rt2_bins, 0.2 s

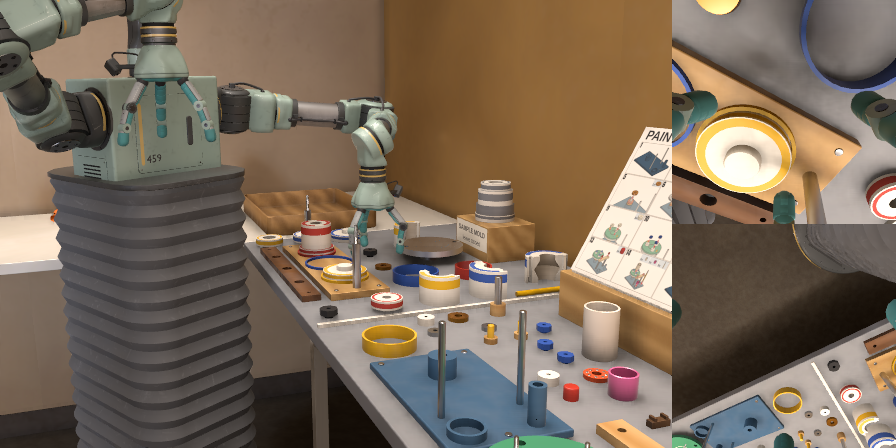R 341 -171 370, 0 0 -100, 0 100 0, 142, tips 0 -82 147, 71 41 147, -71 41 147. L 399 315 82, -1 0 -100, 87 49 0, 100, tips 0 58 147, 50 -29 146, -50 -29 146. Base. Camera 1394 -889 473, -66 72 -21, 74 67 -2

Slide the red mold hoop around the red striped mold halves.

0 128 128 128 128 128 128 0 128 128 128 128 128 128 128 128 128 153 158 129 127 127 155 101 128 125 128 123 131 128 132 130 128 128 128 128
